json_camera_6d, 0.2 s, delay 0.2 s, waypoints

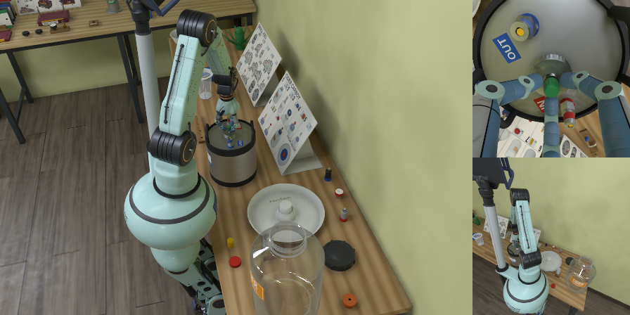R -28 -128 1925, 6 73 68, -63 -50 59, 24, tips 0 -20 146, 18 10 147, -17 10 147. Base. Camera 1460, -6 -74 -67
{"arm": {"position": [-0.028, -0.128, 1.925], "rotation": [-0.775, 0.464, -0.429, -0.629, -0.503, 0.593], "gripper": 0.024, "thumb": [0.000, -0.020, 0.146], "index": [0.018, 0.010, 0.147], "middle": [-0.017, 0.010, 0.147]}, "base": [0.000, 0.000, 0.000]}

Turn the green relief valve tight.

{"arm": {"position": [-0.028, -0.127, 1.925], "rotation": [-0.361, 0.651, -0.668, -0.931, -0.205, 0.303], "gripper": 0.013, "thumb": [0.000, -0.016, 0.147], "index": [0.013, 0.007, 0.147], "middle": [-0.012, 0.007, 0.147]}, "base": [0.000, 0.000, 0.000]}
